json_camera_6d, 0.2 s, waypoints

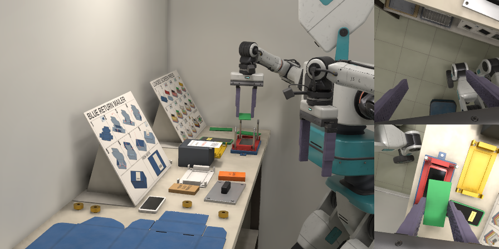R 232 -42 2105, -3 97 23, -99 -5 9, 47. L 344 107 1413, -1 97 22, -22 -22 95, 128. Base. Camera 561, 1 -97 -22
{"right": {"position": [0.232, -0.042, 2.105], "rotation": [-0.102, 0.228, -0.968, -0.994, -0.051, 0.093], "gripper": 0.047}, "left": {"position": [0.344, 0.107, 1.413], "rotation": [-0.976, 0.034, -0.214, -0.216, -0.220, 0.951], "gripper": 0.128}, "base": [0.000, 0.000, 0.000]}

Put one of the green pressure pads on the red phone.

{"right": {"position": [0.240, -0.011, 2.094], "rotation": [-0.134, 0.215, -0.967, -0.991, -0.050, 0.127], "gripper": 0.042}, "left": {"position": [0.344, 0.107, 1.413], "rotation": [-0.976, 0.034, -0.214, -0.216, -0.221, 0.951], "gripper": 0.128}, "base": [0.000, 0.000, 0.000]}
